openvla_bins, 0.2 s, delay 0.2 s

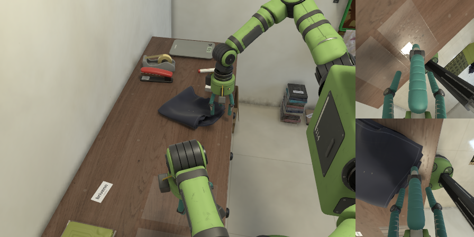R 163 -35 1159, 4 76 64, 91 -30 29, 59. L 28 189 761, 6 50 87, 37 -82 44, 75. Camera 769, 1 -76 -65

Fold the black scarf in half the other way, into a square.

125 128 127 121 146 150 121 128 128 128 128 128 128 188
